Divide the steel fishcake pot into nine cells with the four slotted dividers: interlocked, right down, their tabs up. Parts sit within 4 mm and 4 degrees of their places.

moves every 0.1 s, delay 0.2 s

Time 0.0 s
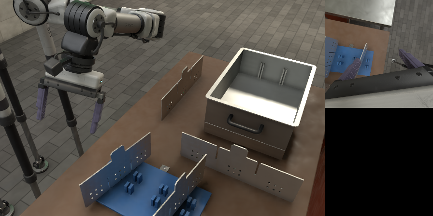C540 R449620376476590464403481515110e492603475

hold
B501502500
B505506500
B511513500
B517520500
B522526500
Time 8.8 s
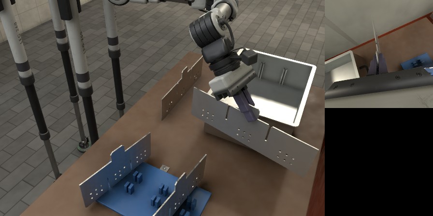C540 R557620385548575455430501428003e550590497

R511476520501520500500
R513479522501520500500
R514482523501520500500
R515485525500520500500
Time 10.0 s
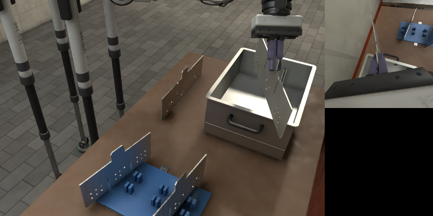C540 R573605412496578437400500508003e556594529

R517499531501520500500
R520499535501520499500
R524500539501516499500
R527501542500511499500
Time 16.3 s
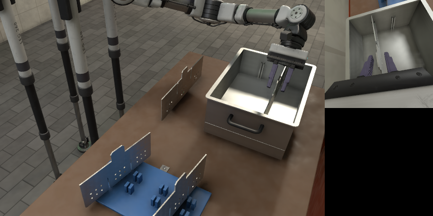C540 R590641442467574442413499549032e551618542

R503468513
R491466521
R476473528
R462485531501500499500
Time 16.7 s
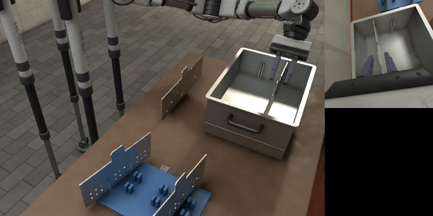C540 R591633445467574442413499549032e552614543

R454497531502500499500
R450505529503501499500
R450507529e479521535
R450508529502501500500e478521532
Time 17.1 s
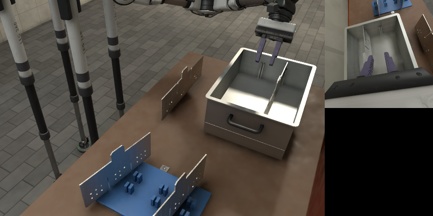C540 R579626456468575443413500549032e548616557

R450508529502501500500e476520531
R450508528503501499500e475518530
R450509528503501499500
R449511527503501499500
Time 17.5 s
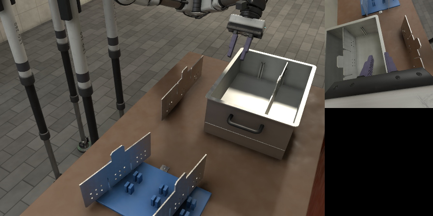C540 R559629468469577445413500549032e539624571

R450512526
R453515522502500500500
R459517517
R470517510
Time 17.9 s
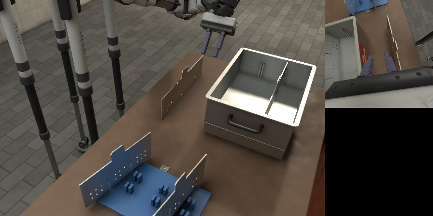C540 R539632479470580448413500550032e528631582

R481514504
R490510500
R496506499
R499503499
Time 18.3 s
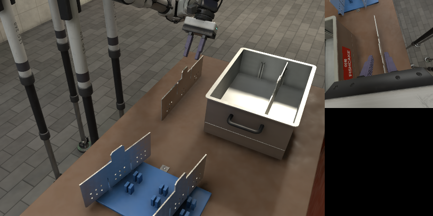C540 R527639483470580448413500549032e519637587

hold
hold
hold
R499504498
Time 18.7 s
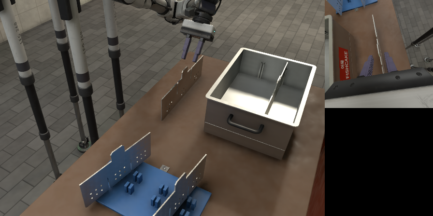C540 R526640483470580449413499550032e518638587

R497510494500501500500
R494519488
R491526484
R491526484
R492522486
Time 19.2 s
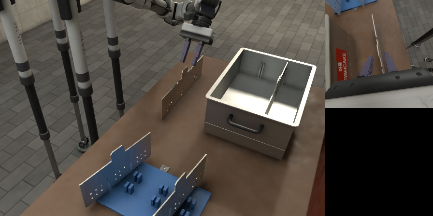C540 R524644481469580449414499550032e517640586

R495515491
R497509494
hold
R499501499
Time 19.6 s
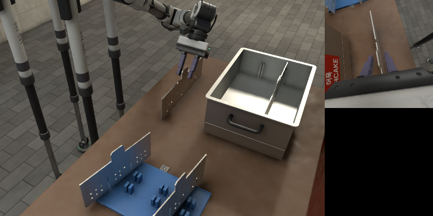C540 R521653475469580449414499551032e516645583

hold
hold
hold
R500500500500500500468
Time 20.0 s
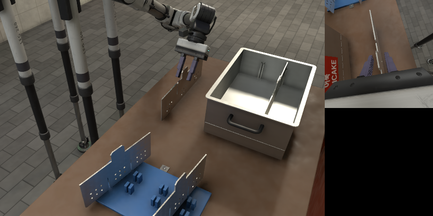C540 R521654475469580449414499550032e516645583

hold
hold
hold
hold
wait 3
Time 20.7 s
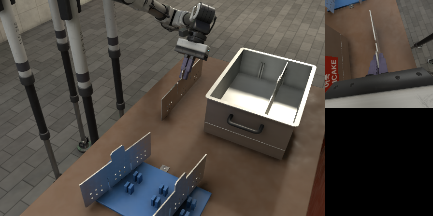C540 R521654475469580449414499550003e516645583

R500497500
R500492500e503500497
R500481500
R500469500
R501456501
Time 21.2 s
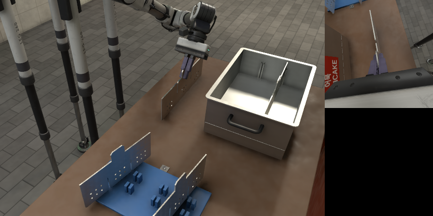C540 R521653475469581449414499550003e516645583

R502448501
R505444499
R509445496500500499500
R517447492501500499500
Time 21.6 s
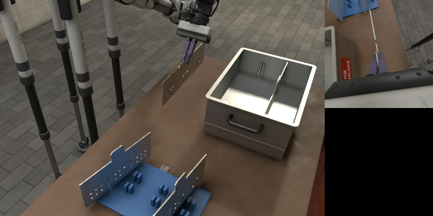C540 R521635475469581449414499550003e525637581

R526452489501500499500
R535460485501500499500
R542470482
R547480480501499499500
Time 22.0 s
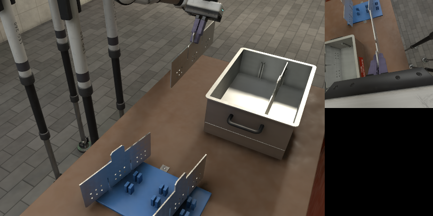C540 R529615471470582451414499551003e538620576

R551489479501499499500
R552495478501499498500
R552498478501499499500e513490473
R550499479
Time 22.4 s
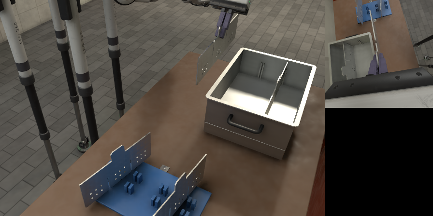C540 R548609463471583452414499551003e546609566

R546500481501499499500
R538501484
R527502489
R516502494
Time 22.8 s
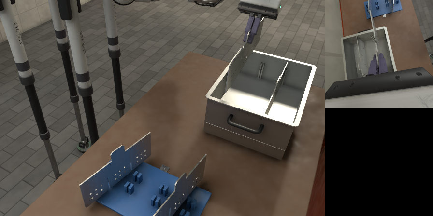C540 R567609455472584453413499550003e551604555

R509502497
hold
R501500500
hold
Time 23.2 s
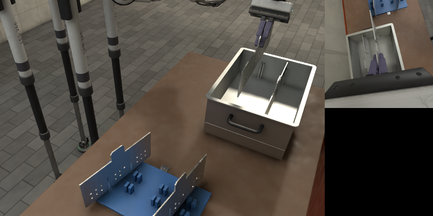C540 R573610452473584453413500550003e553603551

hold
hold
R500502502
R500507502
R500512502
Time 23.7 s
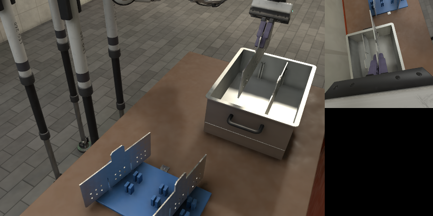C540 R573610452473584453413500549003e553603551

R500513500
R498510497
R496506494500500501500
R497504495498500501500
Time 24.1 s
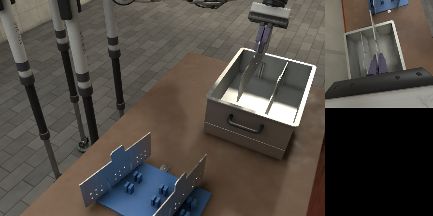C540 R573615452473584453413500549003e552606552

R500506499497500502500
R500508501496500502500
R500510501
R499512500
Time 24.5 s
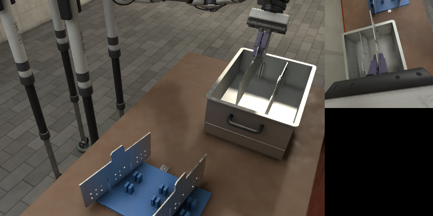C540 R573618451472583452413500550003e552608552

R499514499499500501500
R499515499
R499516499
R499519500
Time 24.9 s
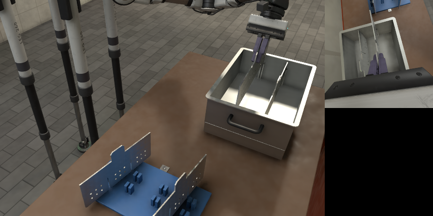C540 R573623451471582450413499549003e551612553

R499523501498500501500
R500525502
R500524502
R500520501
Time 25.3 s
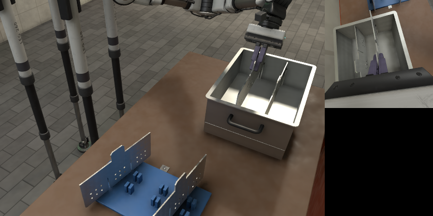C540 R573631452471581449413499549003e549617554

R500515501
R500510501
R500506501
R500502501
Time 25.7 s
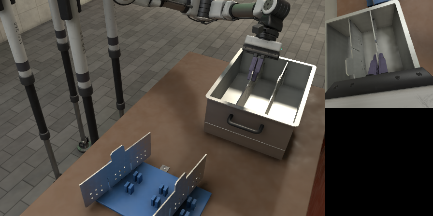C540 R573640452470581449413499549003e547623555

hold
hold
R500503500500500500529
R500501500
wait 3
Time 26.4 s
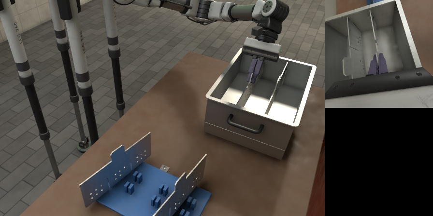C540 R573642452470580448413500549003e546624555

hold
hold
hold
hold
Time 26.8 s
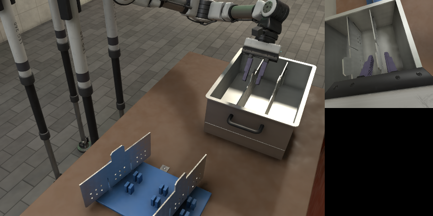C540 R573642452470580448413499549032e546624556

R501494502
R502487504
R504474508
R503465507
R494464491e509483490
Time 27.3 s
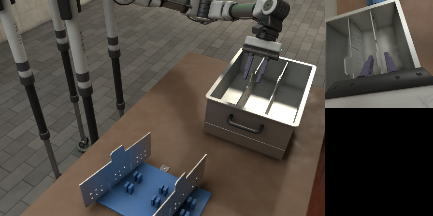C540 R574640453470580448413500549032e547622556

R481473471500501500500
R471486456499502501500
R469495451499502501500
R468502449498502501500
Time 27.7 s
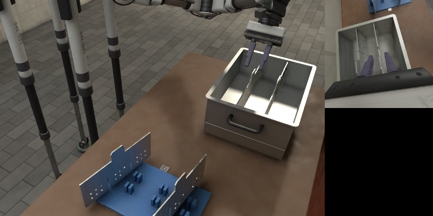C540 R571627449470580448413500550032e550616553

R468504449498502501500
R468505449498502501500
R468504449498503501500
R468504449498503501500
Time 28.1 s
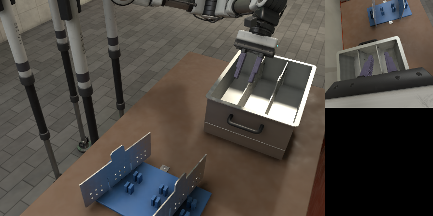C540 R559627430468579448415499552032e553615540

R468505450498503501500
R468504450498502501500e496502458
R468504449498502501500
R468505449498502501500
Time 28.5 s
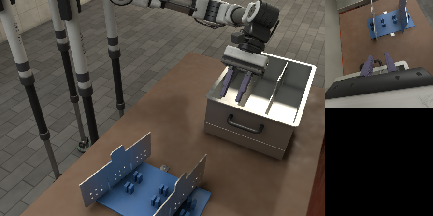C540 R546628409464578448417499556032e553614524

R468505449498503501500
R469506450498502501500
R469508451498502501500
R471511454498501501500
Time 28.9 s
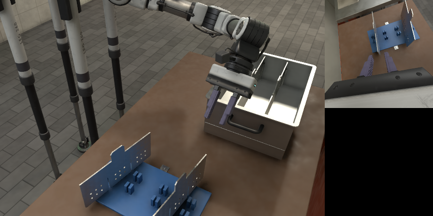C540 R533630389461576448419499558032e550613506

R474514459
R481514470499500500500
R487513480
R494509490
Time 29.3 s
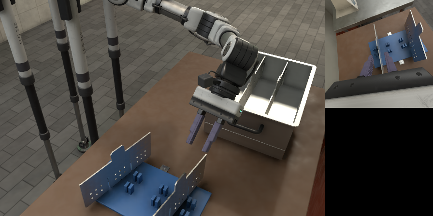C540 R521634371459574447420499560032e544612489

R497506495
hold
hold
hold
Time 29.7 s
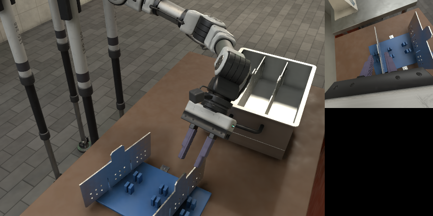C540 R517638365459574447420499560032e541613485

R499504497
R496510494
R491519487
R488525483500501499500
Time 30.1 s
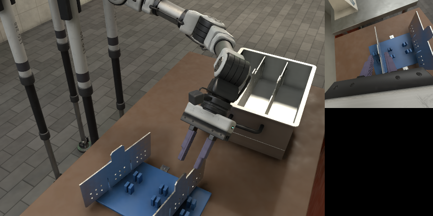C540 R517639364459574447420500560032e541614484

R487526482
R489522485500500500500
R492514490
R495508494
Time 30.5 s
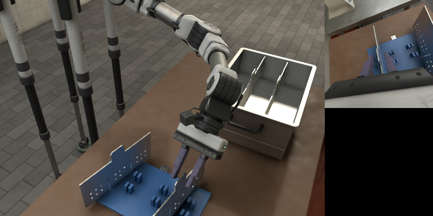C540 R513649358459575447421500561032e537616479

R498504497
hold
hold
hold
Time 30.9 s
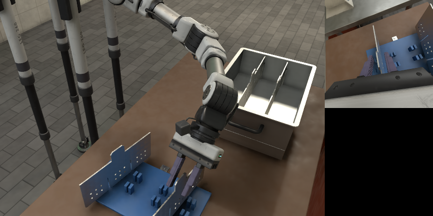C540 R511652356459574447421500561032e534617477

R500500500500500500468
hold
hold
hold
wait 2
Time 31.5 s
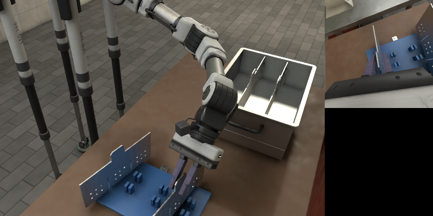C540 R511652356459574447421500561011e534618477

R500499500
R500494500
R500486500
R500472500
R500459501
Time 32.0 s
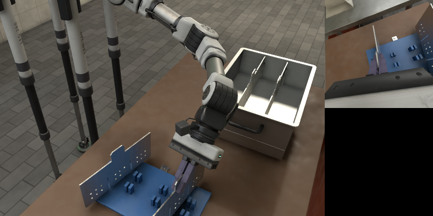C540 R511651356459575447421500561003e534617477

R502447502499498500500
R505442504500495500500e507475501
R510444509500489500500
R515451515500484500500
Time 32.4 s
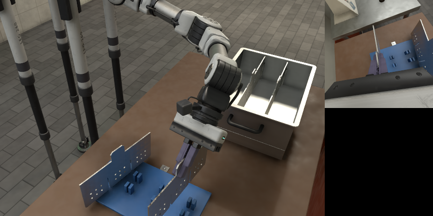C540 R511635356460574446419500559003e536610476

R518461519500481499500
R519470520501481500500
R521477522501481500500
R523481524501480500500
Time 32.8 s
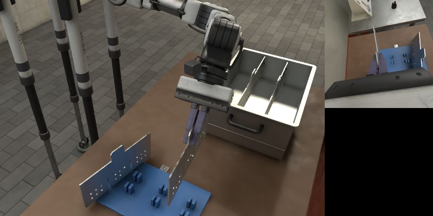C540 R517617362474575439408501540003e542601482

R524484526501480500500
R524487527501480500500
R525490527501481500500
R525492528501481500500
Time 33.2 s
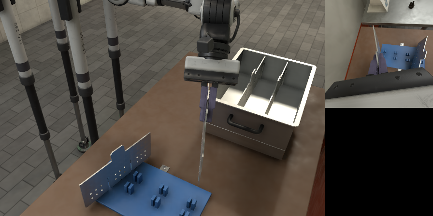C540 R526611371492576436401500513003e547595492

R526494528501480500500
R526496529501480500500
R525498529501480500500e506496521
R525498530501480500500e505497519
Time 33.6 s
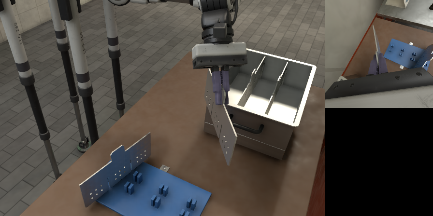C540 R537608382510577437401500485003e551591501

R525498529501480500500
R525498530501481501500
R524499530501481501500
R525499530501480501500
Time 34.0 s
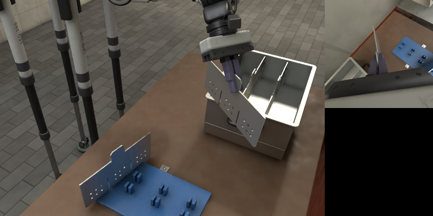C540 R547608394527578443409501459003e554590510

R525498530501480500500
R525499531501480500500
R524499532501480501500
R525499533501480501500
